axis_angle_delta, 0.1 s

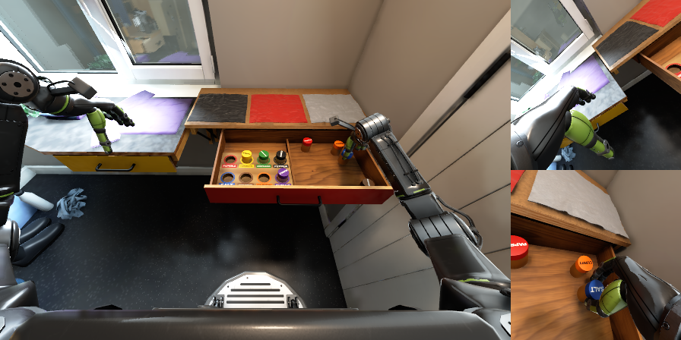R 594 -369 59, 1 0 -100, 83 -55 1, 33, tips 15 21 124, 24 68 125, 6 70 125, -9 41 58, -21 40 53. L 480 382 239, 0 0 -100, -100 0 0, 96, tips 15 12 123, 21 -106 124, 4 -106 125, -13 -107 122, -28 -104 102. Base. Head 0 50. Camera 99 0 543, 64 0 -77, 0 -100 0

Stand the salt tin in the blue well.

right position: 0.0 0.0 2.7; gripper: 1.8; thumb: 0.0 1.5 -0.3; index: -0.1 -0.6 -0.1; middle: 0.0 -0.7 -0.2; ring: -0.1 0.1 -0.1; little: 0.0 0.1 -0.2
left position: 0.0 0.0 0.0; rotation: 0.17 -0.99 0.01 0.1
base: 0.0 0.0 0.0
head: 0.2 -0.1
